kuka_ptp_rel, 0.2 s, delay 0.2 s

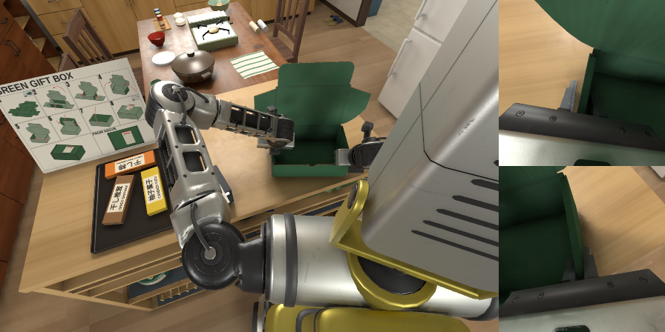R joints 85 36 -104 124 42 -79 94, 438 -99 33, 56 2 -83, 4 -100 0, 9. L joints 105 29 -126 109 60 -64 93, 494 142 28, 48 13 -87, 4 -99 -12, 21. Torso joints 395. Base. Camera -43 149 662, 58 8 -81, 7 -100 -5

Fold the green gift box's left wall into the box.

R: PTP_REL {A1 0.07, A2 0.00, A3 0.05, A4 -0.07, A5 0.15, A6 0.04, A7 -0.10}
R: GRIP(4.2)
L: PTP_REL {A1 -1.36, A2 0.25, A3 0.72, A4 -0.43, A5 -0.92, A6 -0.38, A7 -0.23}
L: GRIP(19.4)
